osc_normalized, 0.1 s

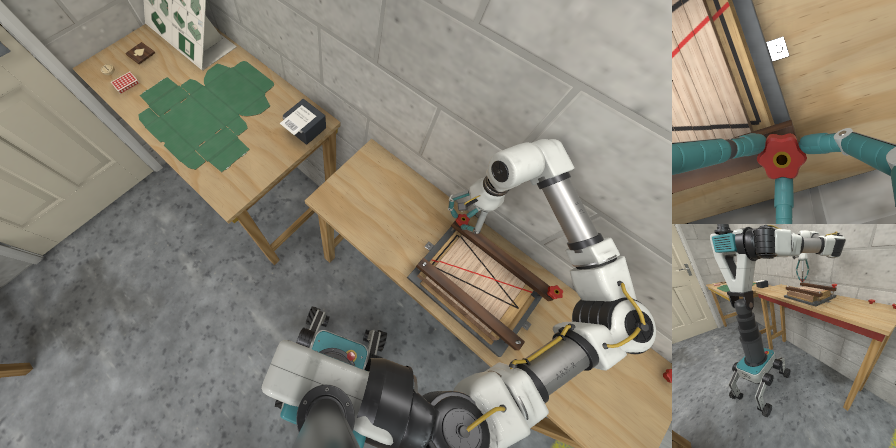R 561 -220 928, 0 0 -100, 95 32 0, 29, tips 0 -22 198, 17 11 198, -18 10 198. Base. Head 20 69. Camera 107 11 1787, 34 13 -93, 34 -94 -1

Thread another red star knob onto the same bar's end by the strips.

[0.000, 0.002, -0.011, 0.001, 0.000, -0.027, 0.43, 0.000, 0.000, 0.000, 0.000, 0.000, 0.000, 0.000, 0.000, 0.000, 0.000, 0.000, 0.000, 0.000, 0.000]
